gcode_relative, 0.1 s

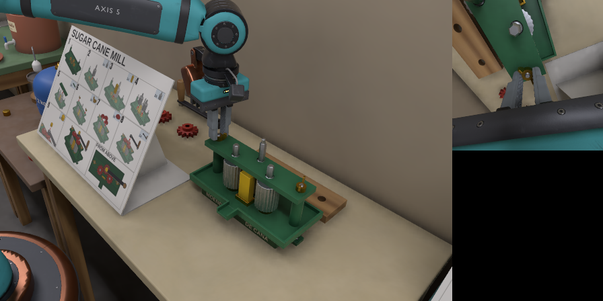R 598 -310 144, 0 0 -100, -100 5 0, 17. Base. Camera 172 -875 591, 51 64 -57, 80 -60 4

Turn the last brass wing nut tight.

G91 G1 X0.0 Y-0.4 Z0.0 A0.0 B0.0 C-7.1 S1.5
